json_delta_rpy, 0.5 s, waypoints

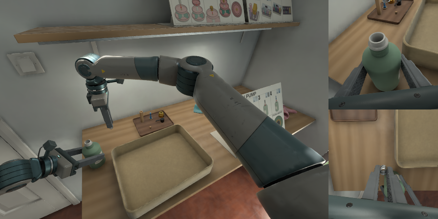R 631 112 183, 2 0 -100, -100 -6 -2, 16. L 581 198 65, 58 -58 -57, -71 -71 0, 71. Head -14 36. Camera 140 -19 585, 78 -20 -59, -24 -97 0

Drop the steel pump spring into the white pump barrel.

{"right": {"position": {"x": -56.4, "y": 90.8, "z": 6.5}, "rotation": {"roll": 0.0, "pitch": 0.6, "yaw": 0.0}, "grip": 0.10}, "left": {"position": {"x": -0.1, "y": 0.1, "z": -0.7}, "rotation": {"roll": 0.0, "pitch": 0.1, "yaw": 0.0}, "grip": 0.47}, "head": {"pan": 0.2, "tilt": 0.0}}
